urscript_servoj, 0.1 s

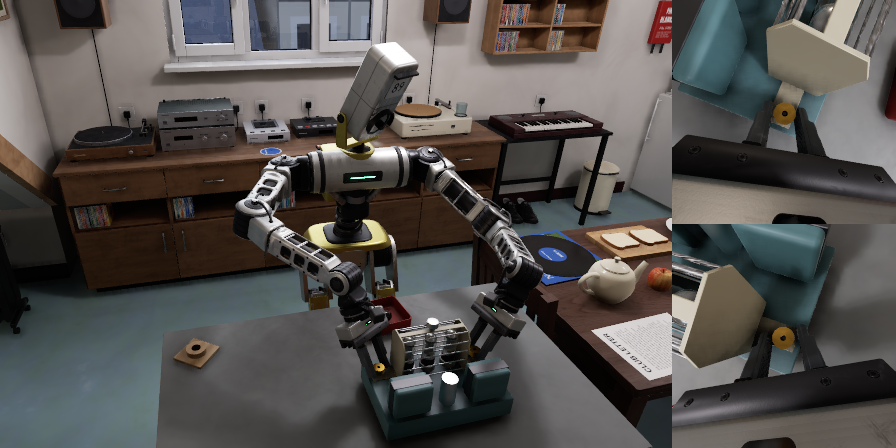R joints 91 26 -102 70 -91 50 12, 635 -99 77, 42 27 -87, 55 -84 0, 33. L joints 72 21 -54 47 -98 82 -58, 626 138 76, 12 -48 -87, -97 -24 0, 29. Torso joints 410. Base. Camera 1403 -371 856, -86 20 -47, 21 98 1
servoj([1.5964, 0.4524, -1.7806, 1.2139, -1.5916, 0.8776, 0.2167]) # right
rq_move(178) # right
servoj([1.2523, 0.3609, -0.9367, 0.8195, -1.7045, 1.4342, -1.0124]) # left
rq_move(188) # left
set_torso([0.410])
set_base([0.000, 0.000, 0.0000])

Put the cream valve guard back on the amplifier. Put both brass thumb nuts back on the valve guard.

servoj([1.5374, 0.4529, -1.6783, 1.0998, -1.4125, 0.9362, -0.2654]) # right
rq_move(167) # right
servoj([1.1893, 0.4471, -0.9534, 1.0578, -1.8019, 1.3266, -0.6108]) # left
rq_move(167) # left
set_base([0.000, 0.000, 0.0002])
